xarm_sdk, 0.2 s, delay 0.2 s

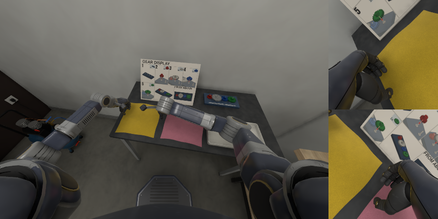R 508 20 90, -6 0 -100, 100 7 -6, 36, tips 15 22 124, 21 72 125, 4 72 125, -13 73 121, -28 75 109. L 566 268 49, -6 1 -100, -94 33 6, 36, tips 15 -21 125, 21 -73 125, 4 -72 125, -12 -73 122, -28 -75 109. Base. Head 0 53. Camera 109 1 668, 60 0 -80, 0 -100 0
right.set_servo_cartesian([508.2, 19.7, 90.0, -176.8, -0.2, 93.9])
right.set_gripper_position(317)
right.move_thumb(15.2, 21.6, 123.9)
right.move_index(20.9, 72.4, 125.0)
right.move_middle(3.6, 72.5, 125.1)
right.move_ring(-12.6, 73.0, 121.2)
right.move_little(-27.6, 74.8, 109.5)
left.set_servo_cartesian([566.3, 267.5, 49.4, 176.5, -0.7, -109.1])
left.set_gripper_position(319)
left.move_thumb(15.0, -21.5, 124.7)
left.move_index(21.2, -72.7, 124.9)
left.move_middle(3.9, -72.4, 125.4)
left.move_ring(-12.4, -72.7, 121.9)
left.move_little(-27.8, -74.8, 108.9)
base.move(0.0, 0.0, 0.0)
head.move(0.1, 52.6)

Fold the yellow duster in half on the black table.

right.set_servo_cartesian([531.9, 74.2, 57.4, -176.6, -0.6, 91.1])
right.move_thumb(15.3, 21.1, 123.8)
right.move_index(20.9, 71.8, 125.2)
right.move_middle(3.6, 72.3, 124.8)
right.move_ring(-12.6, 72.9, 121.2)
right.move_little(-27.6, 74.6, 109.5)
left.set_servo_cartesian([566.2, 267.9, 49.9, 176.7, -0.6, -109.1])
left.set_gripper_position(315)
left.move_thumb(15.3, -21.5, 124.3)
left.move_middle(4.0, -72.1, 125.0)
left.move_ring(-12.5, -72.6, 121.9)
left.move_little(-27.7, -75.0, 108.9)
base.move(0.1, -0.2, 0.0)
